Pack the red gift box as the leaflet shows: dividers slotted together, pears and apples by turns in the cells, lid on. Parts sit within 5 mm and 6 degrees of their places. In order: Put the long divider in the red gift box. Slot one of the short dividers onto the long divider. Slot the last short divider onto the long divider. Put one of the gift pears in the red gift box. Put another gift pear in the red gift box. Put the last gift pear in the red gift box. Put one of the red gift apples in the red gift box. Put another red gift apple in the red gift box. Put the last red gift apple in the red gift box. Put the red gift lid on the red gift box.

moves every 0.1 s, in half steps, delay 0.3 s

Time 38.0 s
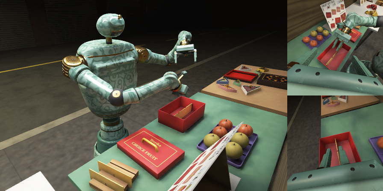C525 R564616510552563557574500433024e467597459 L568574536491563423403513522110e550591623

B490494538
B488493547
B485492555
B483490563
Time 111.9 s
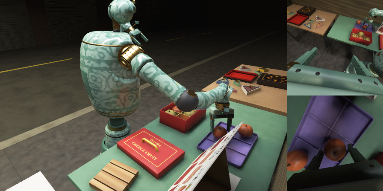C525 R601647453502598482400501494073e544583418 L502556634571563469450513414110e410571642

R500498500500500500494
hold
R500498500500500500494
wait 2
R498472500
R498442500
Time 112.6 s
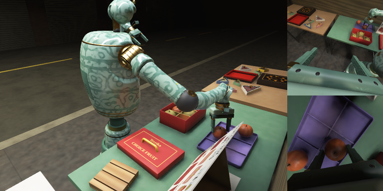C525 R601647453501598482400500494070e544583418 L502556634571563469450513414110e410571642

R498416500
R496402502
R482400512502502502500
R463410523
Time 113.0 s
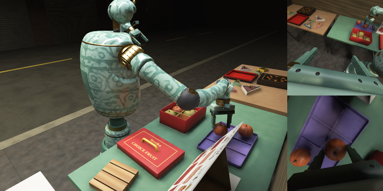C525 R601639453502598482400501494070e544581417 L502556634571563468450513414110e410571642

R437442539
R419474550
R411496556
R409504558
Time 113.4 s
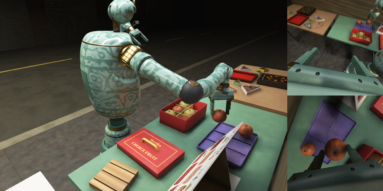C525 R596620456502598483400501495070e545571413 L502556634571563469450513414110e410571642

R407506560
R409508558
R415510552
R425510548502502504500e513520524
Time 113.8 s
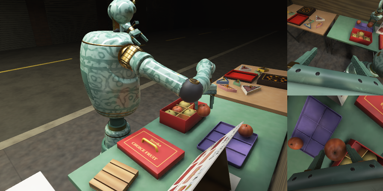C525 R577619468502598482400501495070e545569412 L502556634571563468450513414110e410571642

R441510539
R453508529500500502500
R474504515
hold
